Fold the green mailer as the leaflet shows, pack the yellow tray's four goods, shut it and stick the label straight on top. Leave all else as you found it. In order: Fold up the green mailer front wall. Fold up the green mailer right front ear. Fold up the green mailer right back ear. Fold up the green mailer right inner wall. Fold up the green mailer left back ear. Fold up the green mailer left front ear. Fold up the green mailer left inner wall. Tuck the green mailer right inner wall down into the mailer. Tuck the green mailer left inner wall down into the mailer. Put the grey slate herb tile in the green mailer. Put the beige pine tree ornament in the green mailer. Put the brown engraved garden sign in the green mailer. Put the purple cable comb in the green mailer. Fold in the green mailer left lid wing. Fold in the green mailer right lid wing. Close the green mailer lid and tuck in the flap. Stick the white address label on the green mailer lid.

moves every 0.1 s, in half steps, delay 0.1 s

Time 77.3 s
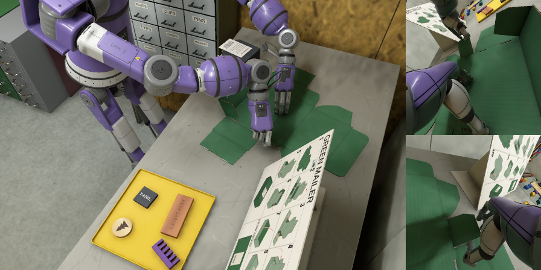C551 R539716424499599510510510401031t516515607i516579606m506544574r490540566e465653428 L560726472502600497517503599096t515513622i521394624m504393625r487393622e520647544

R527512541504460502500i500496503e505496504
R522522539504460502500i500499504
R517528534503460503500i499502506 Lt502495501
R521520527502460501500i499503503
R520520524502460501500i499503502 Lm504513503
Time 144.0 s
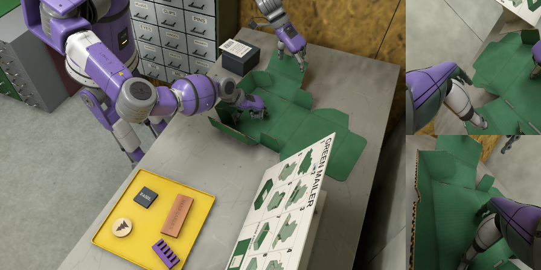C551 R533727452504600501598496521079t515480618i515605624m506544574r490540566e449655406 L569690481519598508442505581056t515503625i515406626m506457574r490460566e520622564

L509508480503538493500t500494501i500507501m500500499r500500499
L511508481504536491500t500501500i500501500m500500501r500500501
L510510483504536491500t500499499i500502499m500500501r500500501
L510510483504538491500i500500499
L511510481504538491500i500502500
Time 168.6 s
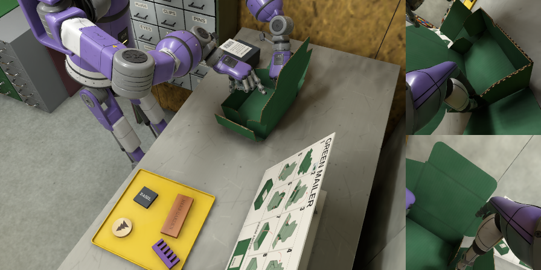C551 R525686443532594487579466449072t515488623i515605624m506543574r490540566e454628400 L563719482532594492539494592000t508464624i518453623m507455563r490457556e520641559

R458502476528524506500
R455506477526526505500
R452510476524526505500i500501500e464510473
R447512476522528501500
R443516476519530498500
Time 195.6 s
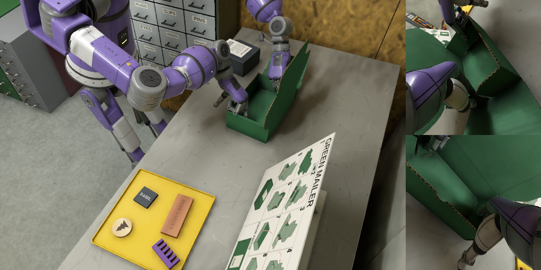C551 R515715449475596486585514449073t515488623i514610622m507543574r490540566e456651412 L562720481532595492540495592000t506462623i517453623m507455563r490457556e520641559

hold
R494516489i497495501
R493520490i497495501
R493526490498504508500i497495501
R493530490
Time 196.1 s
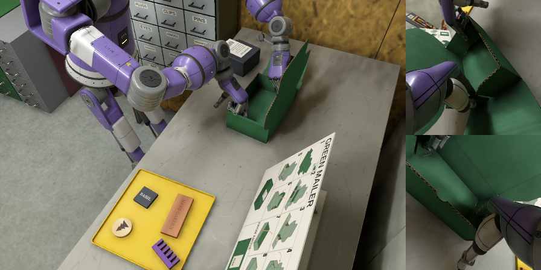C551 R515716449476596485585514449072t515488623i515608623m507543574r490540566e456652412 L562720481532595492540495592000t506462623i517453623m507455563r490457556e520641559

R493532490499506511500
R491532491502506510500i497497500
Ri497498500r499501502
hold
Ri497499499
R491532491504504511500r499502502
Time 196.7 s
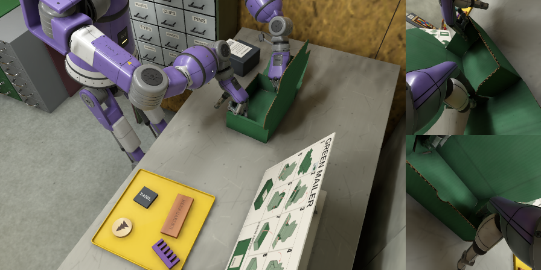C551 R515716449475595483584512448072t515488623i515606623m507543574r491539565e457652414 L562720481532594492540495592000t506462623i517453623m507455563r490457556e520641558

R491532491498502514500i496500499
R491534491494502517500r499502503
R493534492492502518500i496500499
R493534492492502518500
R493534492491500520500i496501499
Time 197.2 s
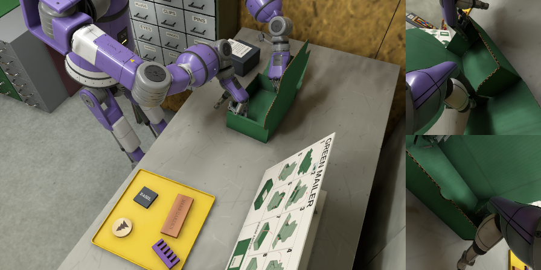C551 R515717448471593475584512448072t515488623i515607623m507543574r491540565e460652417 L562720481532594492540495592000t506462623i517453623m507455563r490457556e520641558

R493534492492500518500
R492532490492500518500i497501499
R492530490494502517500
Ri498501499m499501500
Rr498501503
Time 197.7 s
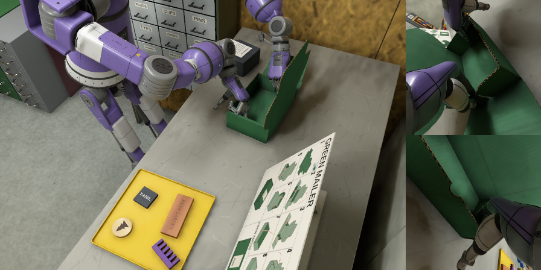C551 R514718448464586464584513447072t515488623i514607623m507543574r490540566e463652424 L562720481532594492540495592000t506462623i517453623m507455563r490457556e520641558

R493526490505502509500i499501499
hold
Ri500502499r499501502
R492526490
R491524485502502510500e498502495
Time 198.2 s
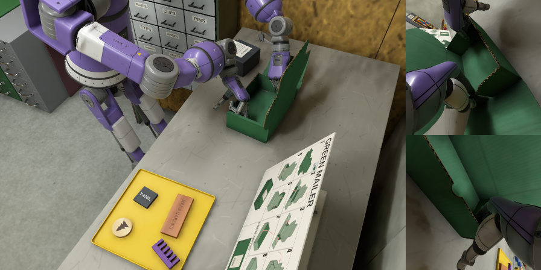C551 R514718448463585463584513447072t515488623i514606623m506544574r489540567e464652425 L562720481532594492540495592000t506462623i517453623m507455563r490457556e520641558

R489518482498502510500i500504498e499498497
R488514479496504509500i500504498m501499501r500501500
R487512476497504507500i500504498m501498501r501501500
R487512476497504507500i500504498
R488512479498504505500i500504498
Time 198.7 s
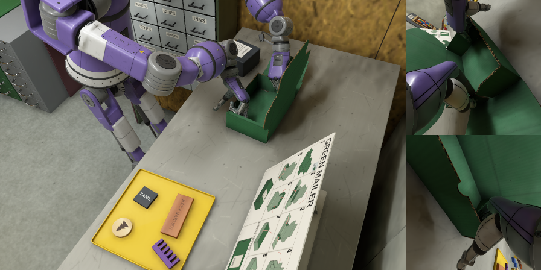C551 R514719448460582459584516449073t515488623i515607623m506545574r488541567e465651426 L562720481531595492540495592000t506461623i517452623m507455563r490457556e520641559

Rr501500500
R491512481499506502500i499504498
Rm500498502r502500500
Rr502500500
R492508483m500498502
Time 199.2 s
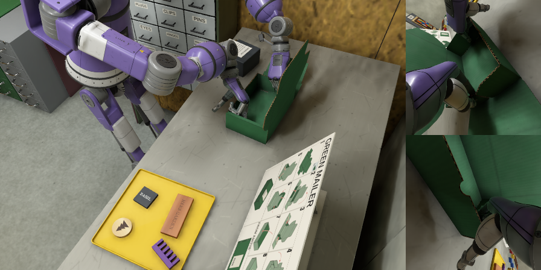C551 R513719447458580457585517449072t515488623i516607623m506544573r489540567e465651427 L562720481531595492540495592000t506461623i517452623m507455563r490457556e520641559

R496504489499506502500i498505497r502500500
R499496493e496508500
R501486494503506497500e494504489
R501480494507506494500e493494477
R500480491512508492500m500500499
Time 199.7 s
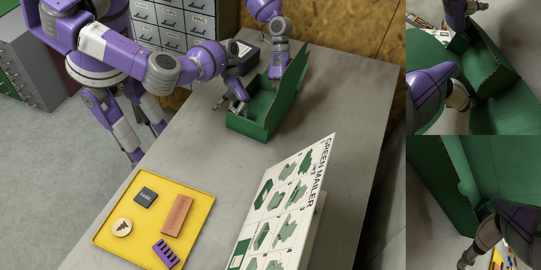C551 R513717447458580458584517449072t515488623i517608623m506542575r491540567e465651427 L562720481531595492540495592000t506461623i517452623m507455563r490457556e520641559

R499486488518508489500i496503497m500501499r501500499
R498492486527508484500
R496500485527508484500
R495506482519508487500r498500500
R493506481510508493500i495503498m500501500
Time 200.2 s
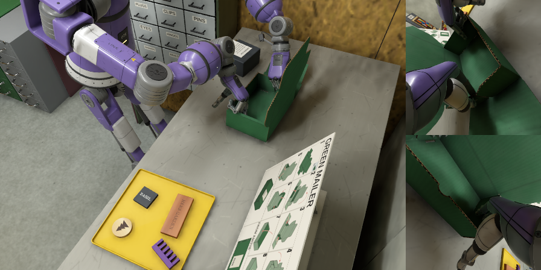C551 R513714447466591475584517449073t515488623i516608623m506543575r492540566e459651416 L562720481531595492540495592000t506461623i517452623m507455563r490457556e520641559

Ri495502498
hold
R496504485
Ri495500499m501499499
hold
R495508487492504503500
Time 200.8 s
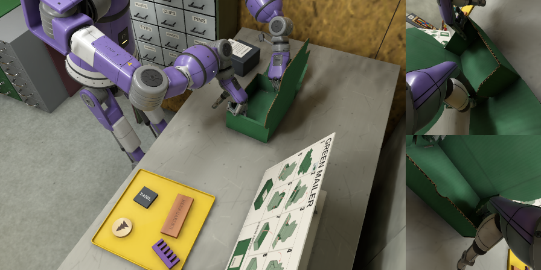C551 R513715447469593480585517450074t515488623i516609622m506544575r490540566e457652413 L562720481531595492540495592000t506461623i517452623m507455563r490457556e520641559

R497510488489504506500i495500499m501499499
R496512489486502507500i495499499
R498510490488502508500
R498508490i494499499
Ri494499499
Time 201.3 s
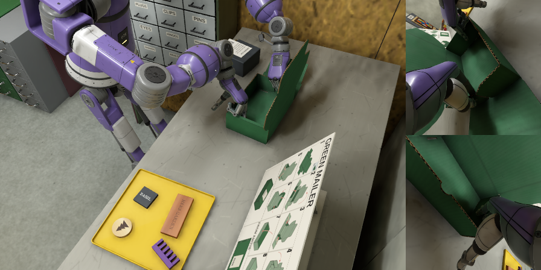C551 R513716446466590472585517450073t515488623i516609622m506543574r490540566e459652416 L562720481531595492540495592000t506461623i517452623m507455563r490457556e520641559

hold
hold
R497506492497506501500
R497508492i493499499
R497510492497506503500
R496510489i493498499
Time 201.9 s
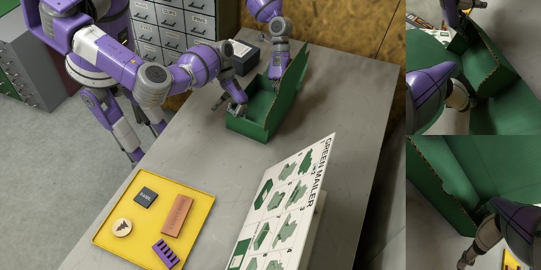C551 R513717446466590472585517450073t515488623i516609622m507543574r490540566e459652417 L562720481531595492540495592000t506461623i517452623m507455563r490457556e520641559

R494512489494504504500
R495514487493504506500
R493514486492506507500
R493516486492506507500
R492518483492504507500r500500501
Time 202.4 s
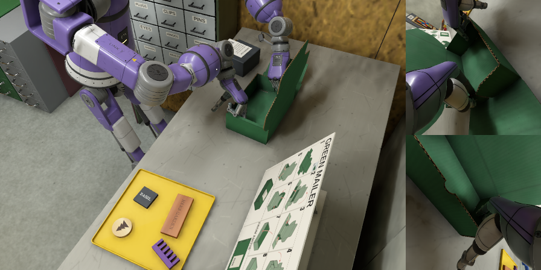C551 R513717446465588467585516450073t515488623i515608623m507543574r490540566e460652418 L562720481531595492540495592000t506461623i517452623m507455563r490457556e520641558

R492518483494504508500
hold
Rm499501501
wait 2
R492520483
R492524483
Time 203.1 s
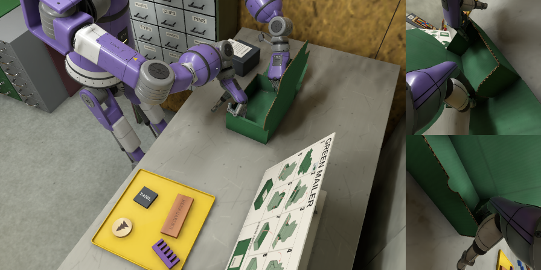C551 R512717446465586464586515451073t515488623i515608623m506544575r490540566e461652419 L562720481531595492540495592000t506461623i517452623m507455563r490457556e520641558

R491528485
R491532485r499500501
R491534485500508509500
R491538485
Ri493501498r498501501
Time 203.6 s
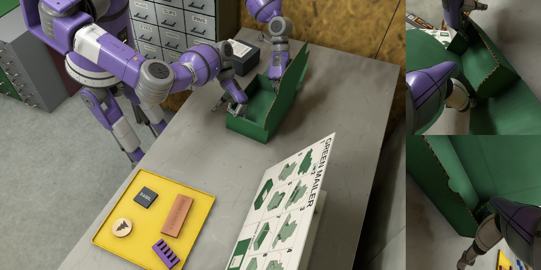C551 R513718445465586463586513450072t515488623i515606623m506544575r491540566e461653420 L562720481531595492540495592000t506461623i517451623m507455563r490457556e520641558

hold
Ri493502497
Ri493503497
Rr498501502
R490536489506506511500e496508500
R491538491507506510500i492504497e496508500
R492538494508506510500i492504496
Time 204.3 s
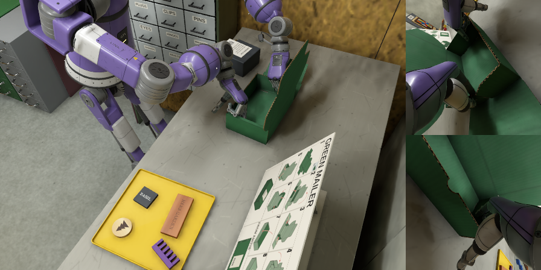C551 R513718445466586463586512450072t515488623i516606624m506544575r490540566e461653420 L562720481531595492540495592000t506461623i517451623m507455563r490457556e520641558

R491540496508506510500r498502502
R490540498508504510500
R492542498508502510500
R492542498i492504496
hold
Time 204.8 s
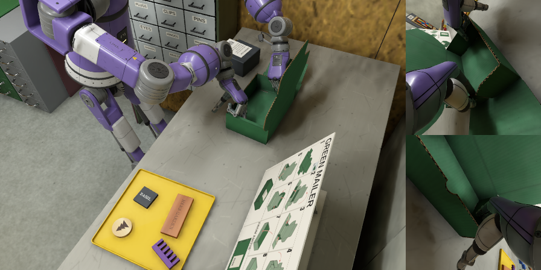C551 R513718446467588465585511449072t515488623i515607623m506544575r490541566e461652420 L562720481532595492540495592000t506461623i517452623m507455563r490457556e520641558

hold
R493534497r498500502
R494528495
R494520493506504511500
R495514491
R498508490i493503497r499500501
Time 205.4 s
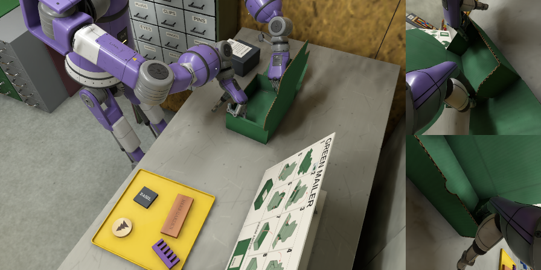C551 R513718446467588466585512449073t515488623i515608623m506544575r489540567e461652419 L562720481531595492540495592000t506461623i517452623m507455563r490457556e520641558

R498502490
R500502491498504510500
R500504491493504510500
R500504491490502508500i493501498
R500506491488502508500r501500499
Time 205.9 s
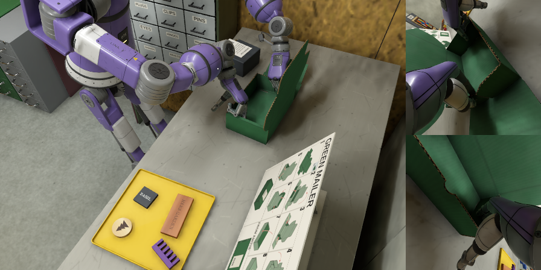C551 R512717446463586466585517449074t515488623i515609622m506544575r489540568e461652419 L562720481531595492540495592000t506461623i517452623m507455563r490457556e520641559

hold
Ri493500498
Ri494500498
hold
R498506490497506503500
R498506490494506504500
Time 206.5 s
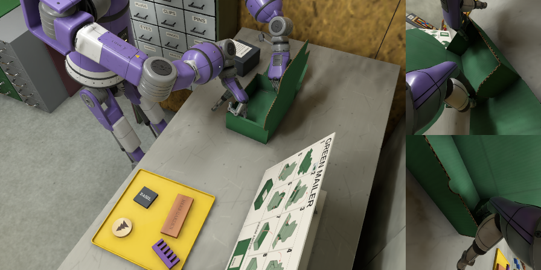C551 R513717446461584462585517450073t515488623i515609622m506544575r490540567e462651422 L562720481531595492540495592000t506461623i517452623m507455563r490457556e520641559

R499506493491504505500
R499510493493504506500i494500499
R497514492
R498516490i495499499
R498516490
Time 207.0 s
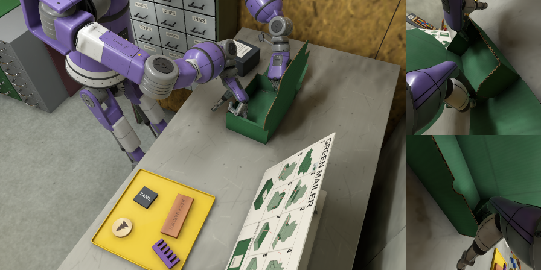C551 R513717446459582459585517450074t515488623i513609622m506544575r490540567e463652424 L562720481531595492540495592000t506461623i517452623m507455563r490457556e520641558

R496520489i497499499r500500499
R496522489i498499499
R493526490
R493528490i499501499
R492530490r500500501
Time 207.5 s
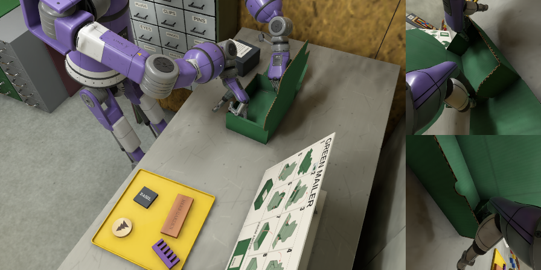C551 R513718446461581458585515449072t515488623i512606623m506544575r490540565e463652425 L562720481531595492540495592000t506461623i517452623m507455563r490457556e519641558

R492530490i501503499
R490530489
R490530489i502504498r499501501
Ri502502499
Ri502500500m501499501r500502502
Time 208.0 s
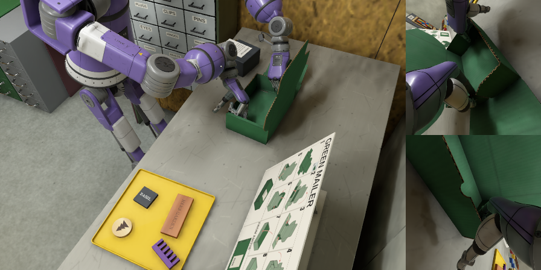C551 R514720447460581457585515449072t515488623i513606623m505544573r490539565e464653427 L562720481531595491540495592000t506461623i517452623m507455563r490457556e520641558

hold
hold
Ri500504499m501500503
Rm501500504
R495514487500506504500i500505498
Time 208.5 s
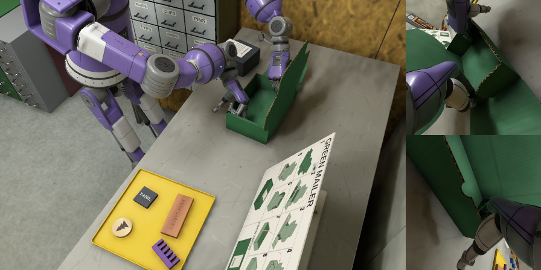C551 R513720447460581457585515449070t515488623i515603625m506543572r490540566e464654427 L562720481531595491540495592000t506461623i517452623m507455563r490457556e520641558

R498508490498506505500m501500505r501501502
R500498491r501501502
R501488489502504501500m500501506
R499482488505504498500i499504498
R500482491509506495500m499501499e495484473
